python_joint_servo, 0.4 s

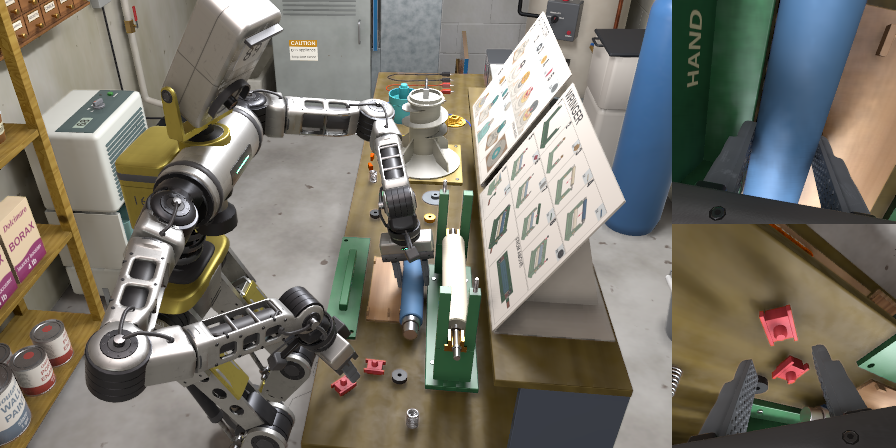R joints 59 81 -75 129 78 -57 -4, 362 -248 63, 25 32 -91, -78 62 0, 48. L joints 81 24 -97 97 -109 79 -9, 457 61 31, 17 1 -99, -98 -8 -17, 47. Torso joints 358. Base. Camera 551 -1046 949, -19 80 -57, 98 21 -3
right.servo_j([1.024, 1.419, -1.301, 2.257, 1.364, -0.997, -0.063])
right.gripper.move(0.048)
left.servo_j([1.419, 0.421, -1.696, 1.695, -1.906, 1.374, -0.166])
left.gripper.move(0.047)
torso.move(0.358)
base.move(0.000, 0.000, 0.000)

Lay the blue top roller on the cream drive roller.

right.servo_j([1.024, 1.421, -1.301, 2.260, 1.362, -0.996, -0.063])
left.servo_j([1.507, 0.413, -1.630, 1.720, -1.813, 1.467, -0.167])
left.gripper.move(0.038)
